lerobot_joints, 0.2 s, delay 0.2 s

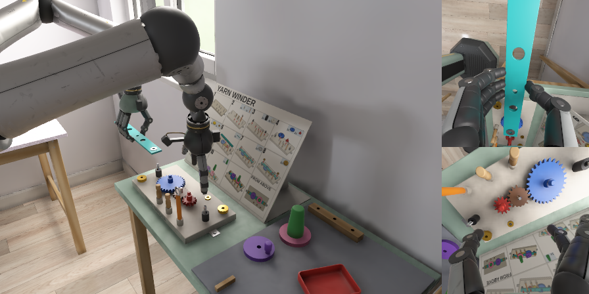R joints 109 12 -121 88 -58 19 92, 570 -40 907, 1 8 -100, 26 96 8, 113, tips 0 -67 146, 23 102 129, 0 64 147, -23 101 131. L joints 114 47 -125 108 -71 13 -26, 495 286 915, -5 0 -100, 99 11 -5, 30, tips 0 24 145, 23 -23 146, 0 -23 146, -23 -24 146. Torso joints 714. Base. Camera 215 -770 1422, 45 76 -47, 86 -51 -1
{"right_j1.pos": 108.5, "right_j2.pos": 12.3, "right_j3.pos": -121.4, "right_j4.pos": 87.9, "right_j5.pos": -58.2, "right_j6.pos": 19.3, "right_j7.pos": 91.9, "right_grip.pos": 90, "right_thumb_x.pos": 0.0, "right_thumb_y.pos": -66.8, "right_thumb_z.pos": 145.6, "right_index_x.pos": 23.0, "right_index_y.pos": 102.3, "right_index_z.pos": 129.4, "right_middle_x.pos": 0.0, "right_middle_y.pos": 64.2, "right_middle_z.pos": 146.9, "right_ring_x.pos": -23.0, "right_ring_y.pos": 100.7, "right_ring_z.pos": 130.9, "left_j1.pos": 114.2, "left_j2.pos": 47.0, "left_j3.pos": -124.7, "left_j4.pos": 108.0, "left_j5.pos": -70.9, "left_j6.pos": 12.9, "left_j7.pos": -25.9, "left_grip.pos": 24, "left_thumb_x.pos": 0.0, "left_thumb_y.pos": 24.3, "left_thumb_z.pos": 144.5, "left_index_x.pos": 23.0, "left_index_y.pos": -23.4, "left_index_z.pos": 146.2, "left_middle_x.pos": 0.0, "left_middle_y.pos": -23.5, "left_middle_z.pos": 146.2, "left_ring_x.pos": -23.0, "left_ring_y.pos": -23.7, "left_ring_z.pos": 146.1, "t1.pos": 714.1, "forward.pos": 0.0, "left.pos": 0.0, "turn_left.pos": 0.0}

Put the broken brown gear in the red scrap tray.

{"right_j1.pos": 106.9, "right_j2.pos": 11.5, "right_j3.pos": -117.9, "right_j4.pos": 89.1, "right_j5.pos": -62.4, "right_j6.pos": 16.6, "right_j7.pos": 110.9, "right_grip.pos": 69, "right_thumb_x.pos": 0.0, "right_thumb_y.pos": -55.3, "right_thumb_z.pos": 144.7, "right_index_x.pos": 23.0, "right_index_y.pos": 101.8, "right_index_z.pos": 129.5, "right_middle_x.pos": 0.0, "right_middle_y.pos": 47.3, "right_middle_z.pos": 146.8, "right_ring_x.pos": -23.0, "right_ring_y.pos": 103.3, "right_ring_z.pos": 128.4, "left_j1.pos": 114.2, "left_j2.pos": 47.1, "left_j3.pos": -124.7, "left_j4.pos": 108.0, "left_j5.pos": -70.9, "left_j6.pos": 12.9, "left_j7.pos": -25.9, "left_grip.pos": 12, "left_thumb_x.pos": 0.0, "left_thumb_y.pos": 0.0, "left_thumb_z.pos": 135.4, "left_index_x.pos": 23.0, "left_index_y.pos": -10.2, "left_index_z.pos": 142.5, "left_middle_x.pos": 0.0, "left_middle_y.pos": -9.1, "left_middle_z.pos": 141.5, "left_ring_x.pos": -23.0, "left_ring_y.pos": -9.3, "left_ring_z.pos": 142.0, "t1.pos": 714.8, "forward.pos": 0.1, "left.pos": -0.1, "turn_left.pos": 0.0}
